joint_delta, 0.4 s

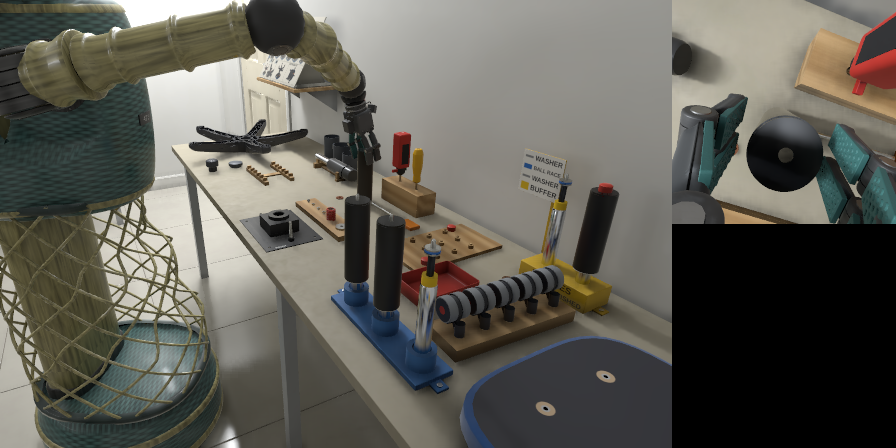R joints 104 0 66 84 96 58 48, 761 275 155, 21 15 -97, 57 -82 0, 70. Torso joints 600. Base. Camera 754 -1142 561, -6 91 -42, 100 6 0

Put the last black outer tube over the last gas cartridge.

R499499498501497497502500 B500500500
